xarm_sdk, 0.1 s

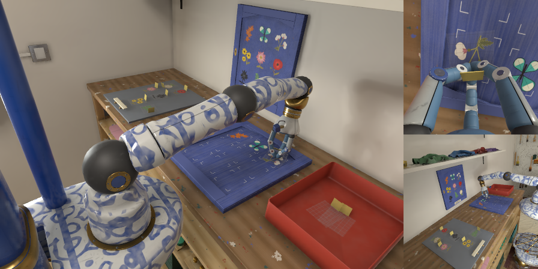R 648 20 31, -26 -7 -96, 28 95 -14, 0, tips 0 -5 145, 6 2 146, -6 6 145. Base. Camera -36 -451 593, 49 69 -53, 82 -56 3
arm.set_servo_cartesian([647.7, 19.8, 30.9, -171.6, -13.0, 161.6])
arm.set_gripper_position(0)
arm.move_thumb(0.0, -5.2, 144.9)
arm.move_index(6.4, 2.0, 145.6)
arm.move_middle(-6.4, 5.5, 144.8)
base.move(0.0, 0.0, 0.0)

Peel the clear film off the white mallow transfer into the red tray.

arm.set_servo_cartesian([647.8, 18.6, 26.8, -171.1, -12.8, 161.7])
arm.set_gripper_position(114)
arm.move_thumb(0.0, 12.2, 133.8)
arm.move_index(-19.6, -11.0, 125.6)
arm.move_middle(15.3, -8.8, 127.4)
base.move(0.0, 0.1, 0.0)
